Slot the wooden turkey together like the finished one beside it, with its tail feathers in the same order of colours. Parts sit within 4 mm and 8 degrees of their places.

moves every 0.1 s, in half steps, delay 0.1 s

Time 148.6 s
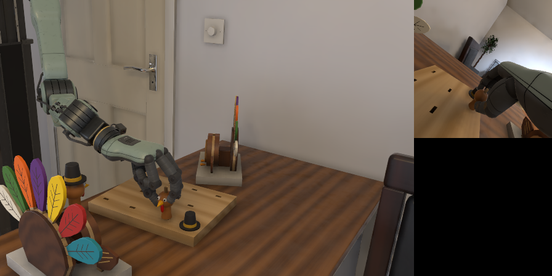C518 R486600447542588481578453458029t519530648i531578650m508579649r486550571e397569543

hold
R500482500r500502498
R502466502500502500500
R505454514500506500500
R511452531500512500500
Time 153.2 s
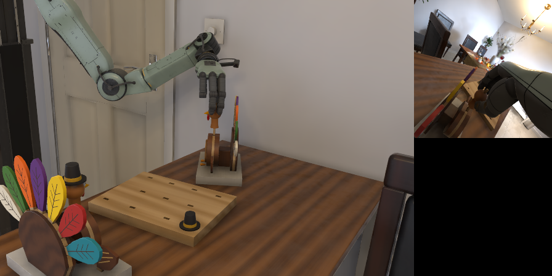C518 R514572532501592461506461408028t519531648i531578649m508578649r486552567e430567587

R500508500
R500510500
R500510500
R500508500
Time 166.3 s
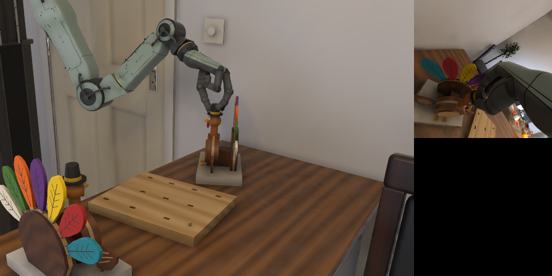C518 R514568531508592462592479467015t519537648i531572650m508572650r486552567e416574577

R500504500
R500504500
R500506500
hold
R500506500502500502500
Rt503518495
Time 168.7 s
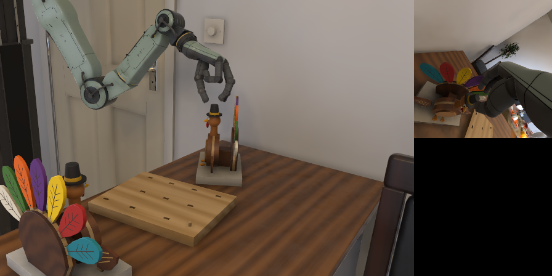C518 R513560533508593463592479467033t519530648i531582650m508583650r486548579e420572577

R469440515
R473450510
R479464508
R486474505
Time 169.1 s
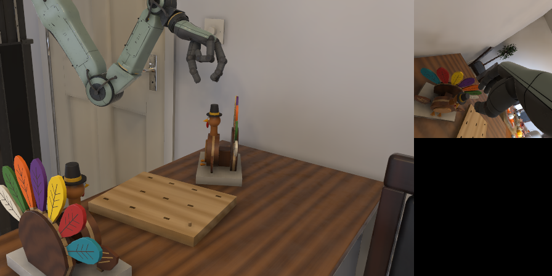C518 R506547536508593463592479468034t519530648i531583650m508583650r486548579e425569576

R492486503
hold
hold
hold
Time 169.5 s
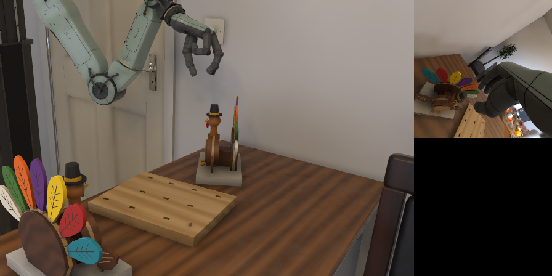C518 R504543537507593463592480467034t519530648i531583650m508583650r486548579e426568575

hold
hold
hold
hold
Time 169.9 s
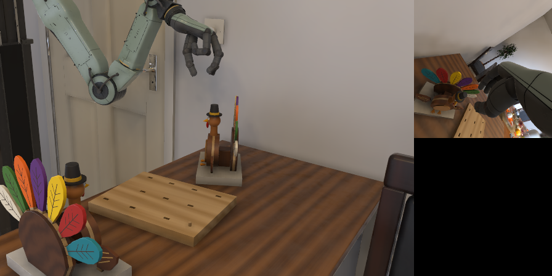C518 R504544537507593463592480467034t519530648i531583650m508583650r486548579e426568575

hold
hold
hold
hold
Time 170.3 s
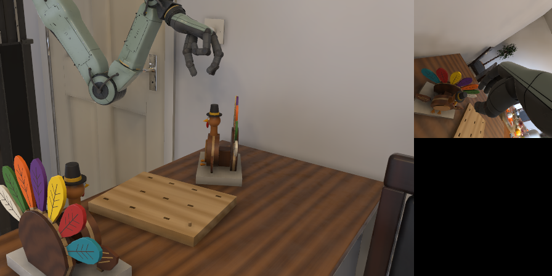C518 R504544537507593463592480467034t519530648i531583650m508583650r486548579e426568575

done
